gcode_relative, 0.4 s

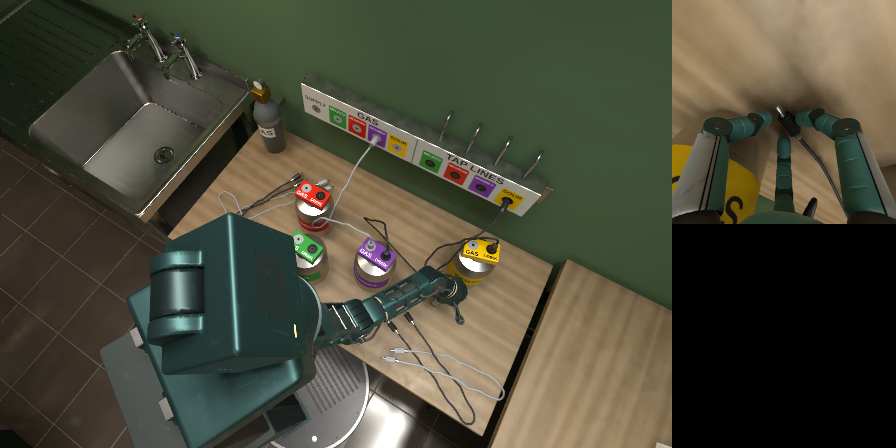R 548 -44 20, 19 11 -98, -66 75 -4, 33, tips 0 -25 152, 21 12 152, -22 13 152. Base. Camera 105 -143 1293, 20 35 -91, 84 -54 -2

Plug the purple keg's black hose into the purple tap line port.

G91 G1 X0.0 Y0.0 Z0.0 A0.0 B0.0 C0.0 S9.2
M100 (thumb) 0.0 5.3 0.0
M100 (index) -4.4 -2.6 0.1
M100 (middle) 4.6 -3.7 0.1
